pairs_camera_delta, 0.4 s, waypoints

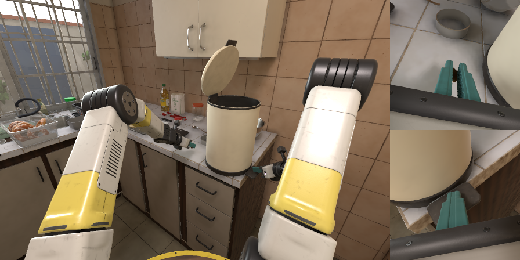R 298 192 845, -31 21 93, 93 -16 35, 0. L -15 87 995, 51 27 82, 78 25 -57, 11. Camera 547, 0 -92 -40

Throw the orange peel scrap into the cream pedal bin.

R: position x=-1 y=+7 z=+2 rotation rx=-0.9 ry=+0.1 rz=-0.1 | L: position x=+3 y=-67 z=-73 rotation rx=-0.3 ry=+0.7 rz=+0.4 grip=+3
